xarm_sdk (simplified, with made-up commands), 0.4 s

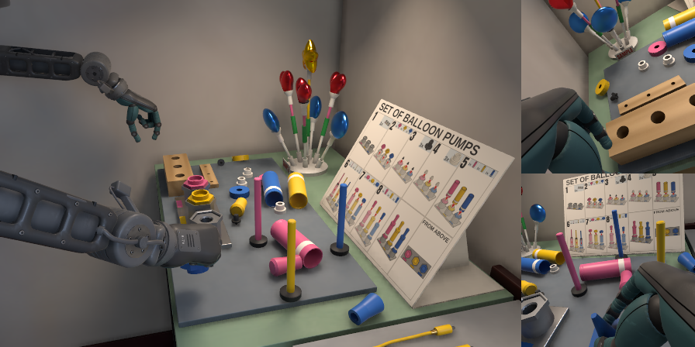R 352 -222 853, 4 69 -73, 100 -4 1, 4, tips 15 33 124, 17 61 125, 7 44 66, -10 41 58. L 298 354 892, 0 -1 -100, -98 -18 0, 18, tips 15 -24 124, 15 -70 126, 7 -44 74, -10 -40 66. Base. Camera 282 -913 1285, 25 89 -38, 96 -27 -1
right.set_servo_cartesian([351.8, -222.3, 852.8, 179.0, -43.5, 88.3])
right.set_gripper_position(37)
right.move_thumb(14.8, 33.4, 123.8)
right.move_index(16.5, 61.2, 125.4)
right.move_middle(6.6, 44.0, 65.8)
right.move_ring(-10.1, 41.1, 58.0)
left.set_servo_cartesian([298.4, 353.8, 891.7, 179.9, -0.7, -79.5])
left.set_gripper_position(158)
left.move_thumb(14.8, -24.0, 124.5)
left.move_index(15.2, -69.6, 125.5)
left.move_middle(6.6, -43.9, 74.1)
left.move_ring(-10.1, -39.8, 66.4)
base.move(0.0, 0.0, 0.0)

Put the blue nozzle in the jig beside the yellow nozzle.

right.set_servo_cartesian([363.6, -210.3, 851.1, 179.1, -13.9, 88.7])
right.set_gripper_position(0)
right.move_thumb(16.8, 49.0, 118.9)
right.move_index(18.4, 46.1, 120.2)
right.move_middle(6.6, 43.9, 63.8)
right.move_ring(-10.1, 42.5, 56.0)
left.set_servo_cartesian([298.2, 354.3, 891.9, 179.9, -0.6, -79.4])
left.set_gripper_position(154)
left.move_thumb(14.7, -24.1, 124.4)
left.move_index(15.0, -69.5, 125.5)
left.move_middle(6.6, -44.0, 74.2)
left.move_ring(-10.1, -39.8, 66.3)
base.move(0.2, 0.0, 0.0)
